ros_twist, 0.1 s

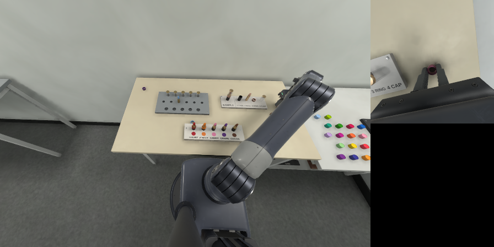R 552 -451 18, 10 0 -100, 0 -100 0, 23. Base. Camera 8 154 664, 50 2 -87, 4 -100 0

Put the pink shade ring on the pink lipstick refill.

twist: {linear: {x: -0.073, y: 0.162, z: 0.051}, angular: {x: 0.00, y: 0.00, z: 0.00}}
gripper: {position: 0.000}
cmd_vel: {linear: {x: 0.000, y: 0.000}, angular: {z: 0.00}}
